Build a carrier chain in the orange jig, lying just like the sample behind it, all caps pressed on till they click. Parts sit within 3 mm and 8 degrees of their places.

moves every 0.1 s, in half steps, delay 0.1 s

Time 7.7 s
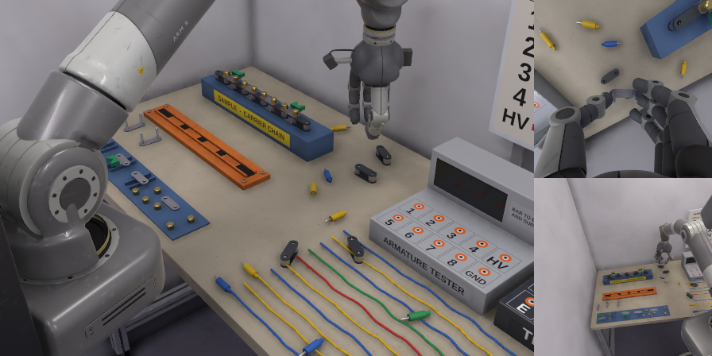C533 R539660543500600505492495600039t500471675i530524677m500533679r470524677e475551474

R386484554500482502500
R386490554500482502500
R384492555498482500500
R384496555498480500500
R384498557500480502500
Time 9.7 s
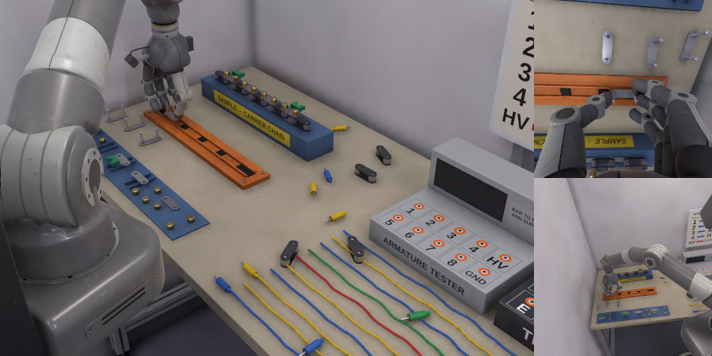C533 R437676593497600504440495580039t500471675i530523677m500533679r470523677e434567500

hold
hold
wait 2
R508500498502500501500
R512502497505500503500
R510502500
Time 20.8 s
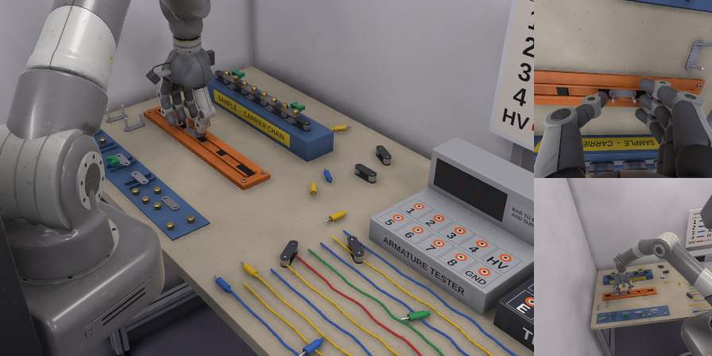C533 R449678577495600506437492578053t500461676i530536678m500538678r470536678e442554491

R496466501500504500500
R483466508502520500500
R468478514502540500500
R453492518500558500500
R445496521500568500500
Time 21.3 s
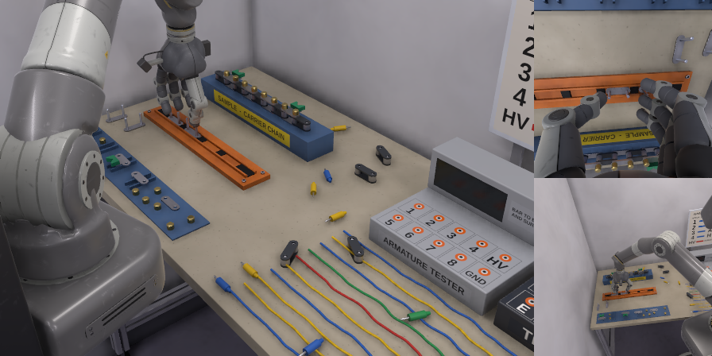C533 R446672579496600507450492586054t500460676i530537678m500537678r470537678e438551490

R442500522500572500500
R442500522500574500500
R442500522502572500500
R442498524502572500500
R442500522502574500500
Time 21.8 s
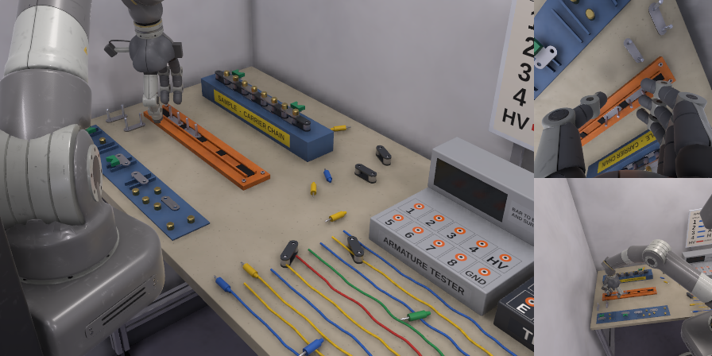C533 R428671585502600508523491597054t500460676i530537678m500537678r470537678e418556493

R444502524502572500500e432534510
R445508521502566500500
R451512520502558500500
R468522512500542500500
R483524506500524500500
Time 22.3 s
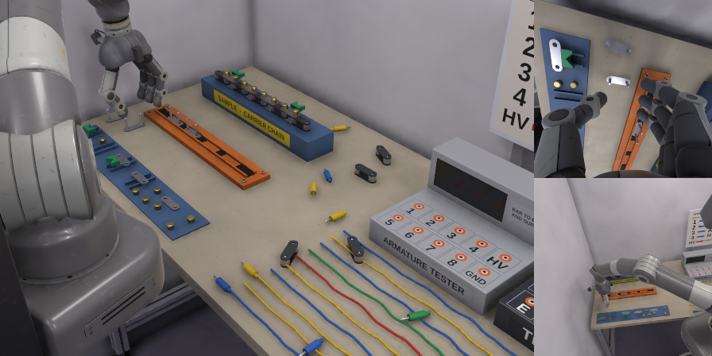C533 R414673591507600506575491566054t500460676i530537678m500537678r470537678e404567496

R493516504500510500500
hold
R500500500502500500500
hold
hold
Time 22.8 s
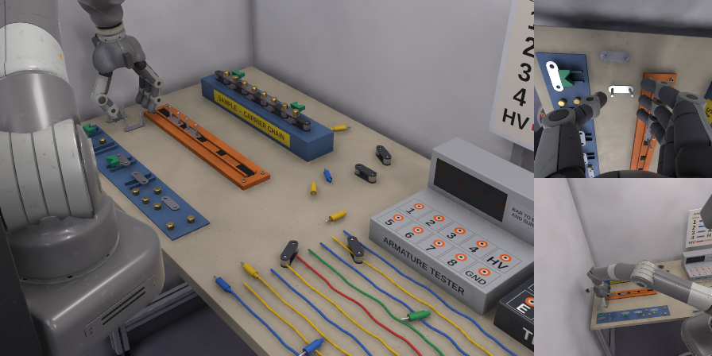C533 R412676592508600506579490560054t500460676i530537678m500537678r470537678e403569497

hold
hold
R502510500t500508500i500492500m500492500r500492500
R500520502t500511500i500488500m500489500r500488500
R500522502t500501500i500499500m500500501r500499500
R500518500t500504500i500498500m500499500r500498500
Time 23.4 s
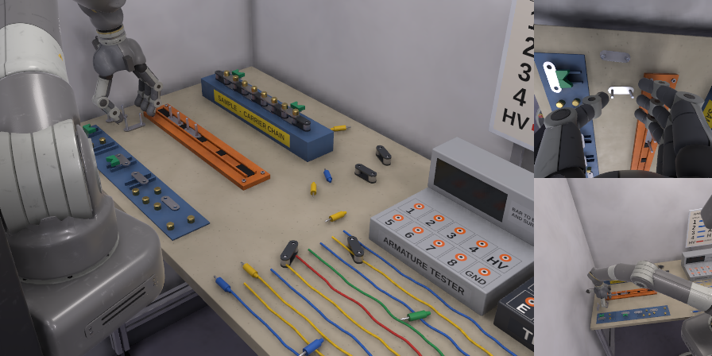C533 R413679592508600506579490560043t500466676i530531678m500531678r470531678e403570498

Rt500505499i500498499m500497499r500498499
R500504500t500507499
R500500500i500497499m500495499r500497499
Rt500506499i500497500m500494499r500497500
Rt500507498m500493499
Rt500508498i500497500m500492499r500497500
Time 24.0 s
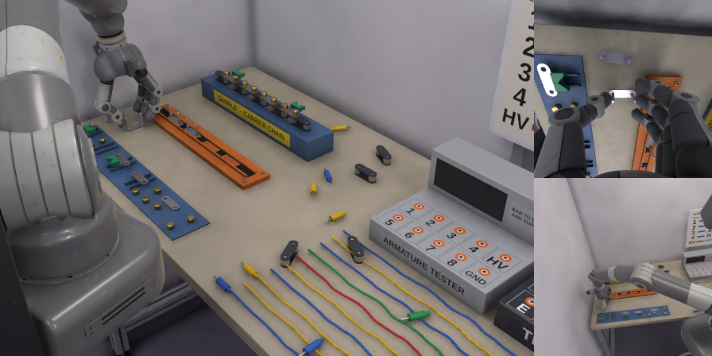C533 R413681592508600506579490560040t500469675i530527677m500532678r470527677e403571498

Rt500509498m500491499
Ri500498499m500490498r500498499
Ri500498500m500489498r500498500
hold
R502496500
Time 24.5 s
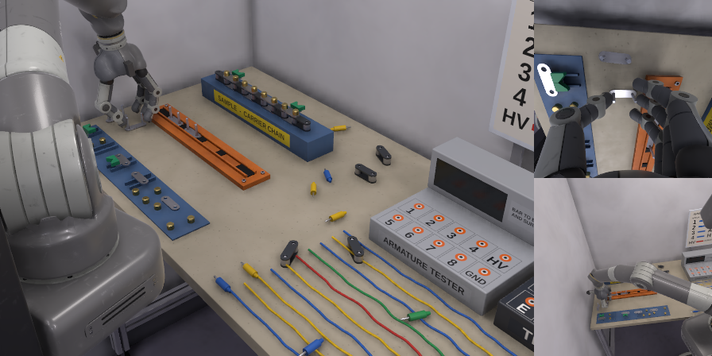C533 R413681592508600506579490560039t500471675i530523677m500533679r470523677e403571498

R505480497500498500500
R511462493500492500500
R530448480500472500500t500508498i500499499m500487497r500499499
R550444467500452500500
R568456459498438500500
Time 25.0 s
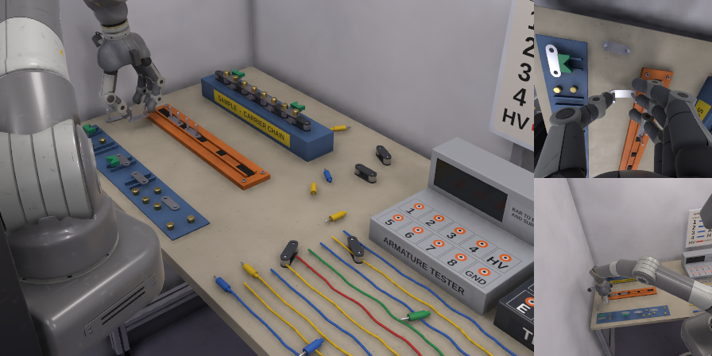C533 R419671588507599508565490575039t500471675i530522676m500533679r470522676e408559494

R575472453498430500500
R579486452500428500500
R578492450500428500500
R578496450498426500500
R579498452498426500500
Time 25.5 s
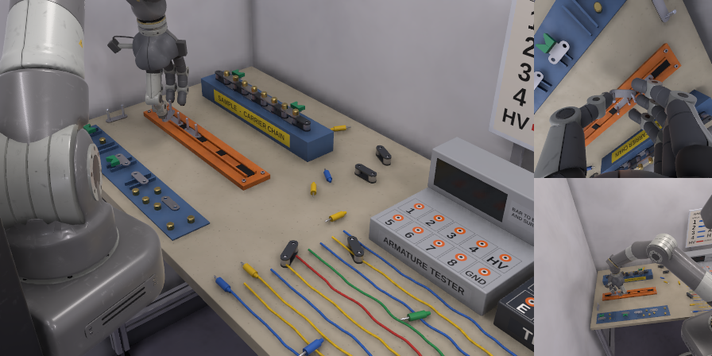C533 R438667576501599510510489599039t500471675i530522676m500533679r470522676e423546487

R579500452498428500500
R577504453500428500500
R570516456500434500500
R558526466498446500500
R534532479498468500500
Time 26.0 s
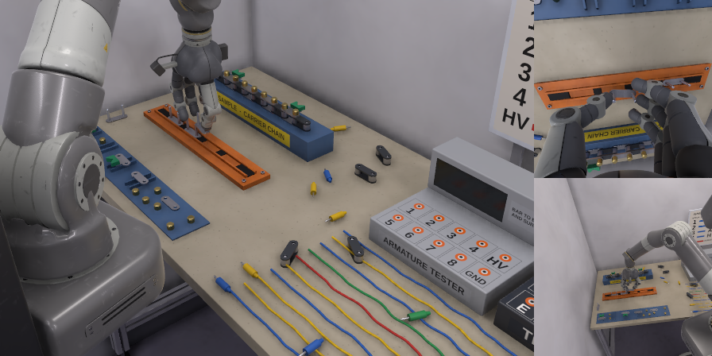C533 R458669564495599509447490584039t500471675i530522676m500533679r470522676e444541480

R512532491
R501522498500498500500
R500508500
hold
hold
hold
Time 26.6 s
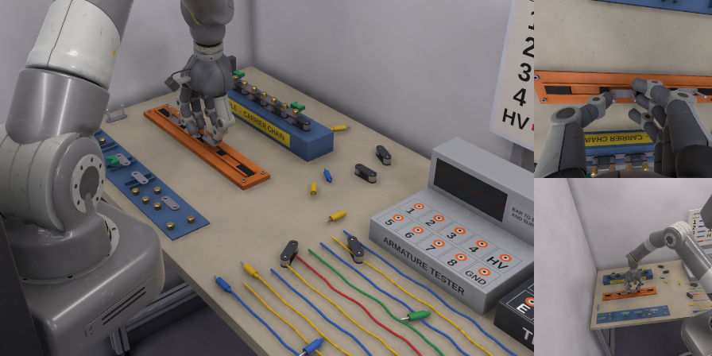C533 R461675562494599508439490579039t500471675i530522676m500533679r470522676e450543481

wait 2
R500502498502498501500
R499506496504496501500
R501510498502498501500
R502510500
R502510500
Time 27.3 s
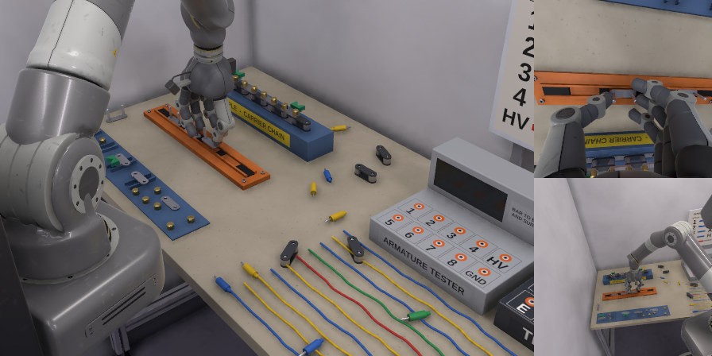C533 R461676561493599509438488578039t500471675i530522676m500533679r470522676e451544481

R500508500
R500506500
hold
hold
hold
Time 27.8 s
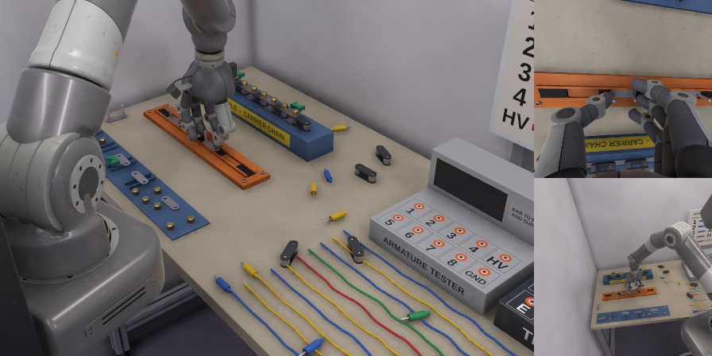C533 R461678561492599509438488578040t500471675i530522676m500533679r470522676e451545482

hold
Rt500504499m500493498
R500500500t500499500m500499500
Rt500498500i500502500m500502500r500502500
Rt500497500i500503500m500503500r500503500
Rt500497500i500505500m500504500r500505500
Rt500493500i500510501m500506500r500510501
Ri500510501m500502499r500510501
Ri500508501m500499499r500508501
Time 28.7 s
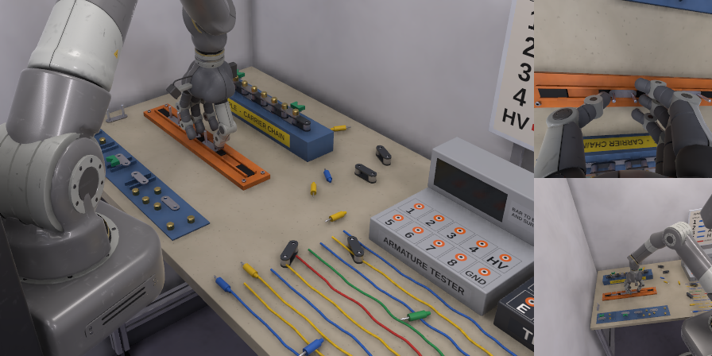C533 R461678562492599509438488578052t500464676i530531677m500539679r470531677e451545482

R500498500t500496500i500506501m500498499r500506501
R500482498
R498464500500498500500
R491460506502494500500
R480466513502486500500r500501500e485490496
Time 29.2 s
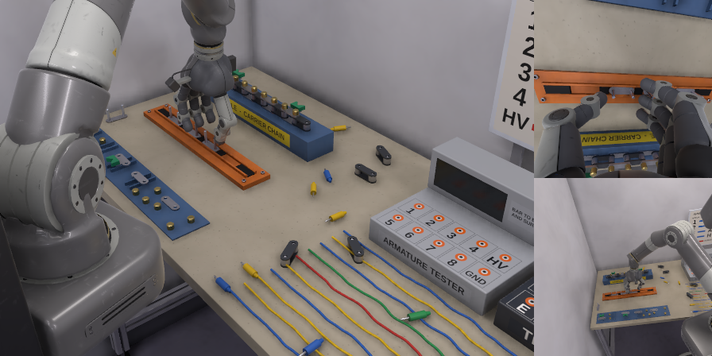C533 R460672562492599510436487576054t500460676i530537678m500537678r470537678e450542479

R454482532500468498500i500501500
R426494551501448496500
R406502564503436495500
R401502569505432497500
R400500570505430497500
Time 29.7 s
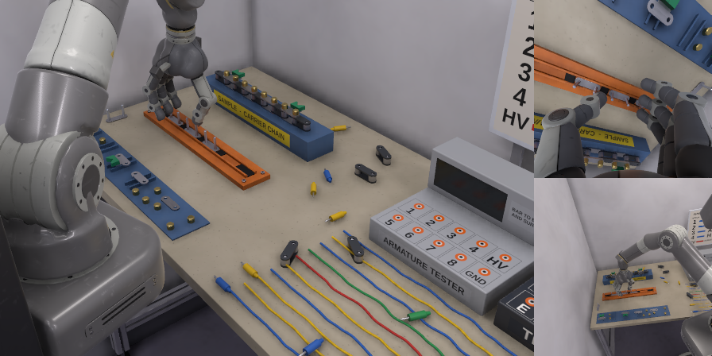C533 R443670574491599508411489543054t500460676i530537678m500537678r470537678e446546484

R398500570505428497500
R398500570506428499500
R400500570508430500500
R405500566508434500500
R410500561506438501500
